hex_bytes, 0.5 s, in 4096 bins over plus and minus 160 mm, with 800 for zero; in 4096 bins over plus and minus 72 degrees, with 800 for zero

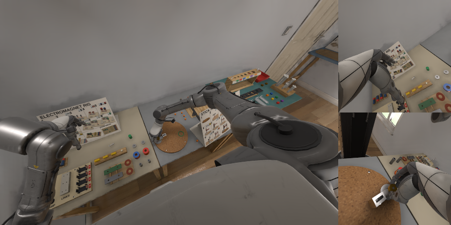R -85 791 370, 0 100 1, -56 1 -83, 19, tips 16 34 133, 26 69 135, 7 68 134, -11 44 69. L -394 458 232, 0 100 0, 41 0 -91, 104, tips 9 10 133, 25 -112 135, 6 -113 135, -11 -113 131. Base. Head -24 52. Camera 850, 0 79 61, 100 0 0

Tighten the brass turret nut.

7F68128087F280BC50F887ED7B383880681381580181682080080E7B77FA801801800800800000800800800800800800800800800800800800800800800800800
